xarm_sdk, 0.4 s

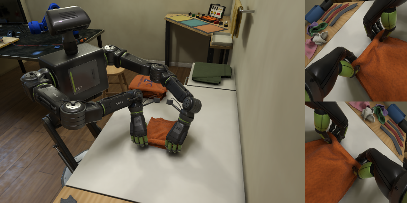R 474 35 20, 2 16 -99, 71 -70 -10, 3, tips 18 44 121, 21 63 126, 4 60 125, -13 56 122, -27 57 109. L 591 92 19, -14 9 -99, -7 99 10, 3, tips 18 -44 121, 21 -63 126, 4 -60 125, -13 -56 122, -28 -57 109. Base. Camera 1032 -518 776, -56 61 -56, 75 66 -2
right.set_servo_cartesian([473.5, 35.4, 20.0, -174.1, -7.2, 44.9])
right.set_gripper_position(24)
right.move_thumb(17.5, 43.6, 121.5)
right.move_index(20.8, 62.7, 125.9)
right.move_middle(3.9, 59.7, 125.2)
right.move_ring(-12.6, 55.7, 122.0)
right.move_little(-27.3, 56.6, 109.3)
left.set_servo_cartesian([591.4, 91.9, 19.4, 174.4, -7.5, -175.0])
left.set_gripper_position(26)
left.move_thumb(17.5, -43.7, 121.2)
left.move_index(20.5, -63.0, 125.8)
left.move_middle(3.9, -60.3, 125.1)
left.move_ring(-12.9, -56.0, 121.9)
left.move_little(-27.8, -56.9, 109.2)
base.move(0.0, 0.0, 0.0)

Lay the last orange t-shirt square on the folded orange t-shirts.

right.set_servo_cartesian([472.9, 36.7, 30.3, -174.0, -7.2, 45.4])
right.set_gripper_position(0)
right.move_thumb(18.6, 64.6, 111.5)
right.move_index(19.9, 42.2, 118.5)
right.move_middle(4.4, 51.2, 121.9)
right.move_ring(-12.3, 53.3, 122.1)
right.move_little(-27.3, 55.9, 109.3)
left.set_servo_cartesian([592.0, 93.4, 30.4, 174.3, -7.5, -174.7])
left.set_gripper_position(0)
left.move_thumb(18.1, -62.9, 111.9)
left.move_index(19.8, -43.2, 118.7)
left.move_middle(4.4, -52.1, 121.7)
left.move_ring(-12.7, -54.4, 121.6)
left.move_little(-27.7, -57.3, 109.2)
